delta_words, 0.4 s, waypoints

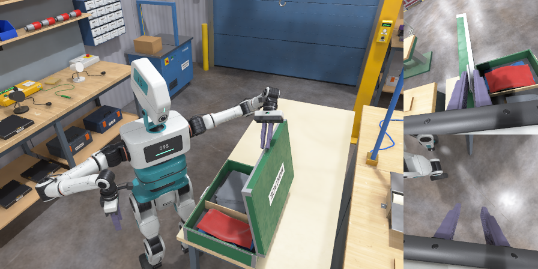R -410 1052 862, 0 100 0, 17 0 -99, 45. L 255 828 1088, -20 64 -74, -86 25 45, 13. Base. Camera 1319, -2 57 82, 100 4 0

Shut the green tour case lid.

R right 0 L left 9 down 3 away 5 tipright 1 B500500500
